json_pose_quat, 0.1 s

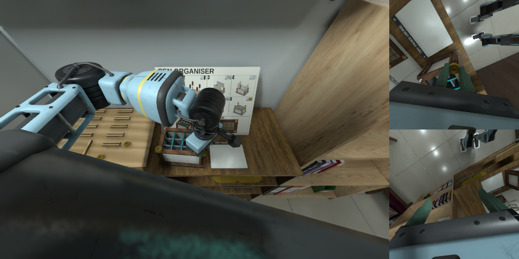R 290 -321 359, 0 0 -100, 0 100 0, 110. L 359 47 121, 0 0 -100, -89 46 0, 24. Base. Head 15 53. Camera 141 19 542, 58 15 -80, 26 -97 0
{"right": {"position": [0.290, -0.321, 0.359], "rotation": [0.000, 0.000, -1.000, 0.000], "gripper": 0.110}, "left": {"position": [0.359, 0.047, 0.121], "rotation": [0.002, -0.520, 0.854, 0.001], "gripper": 0.024}, "base": [0.000, 0.000, 0.000], "head": [0.259, 0.931]}

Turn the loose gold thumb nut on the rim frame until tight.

{"left": {"position": [0.359, 0.046, 0.121], "rotation": [0.002, -0.307, 0.952, 0.001], "gripper": 0.020}}
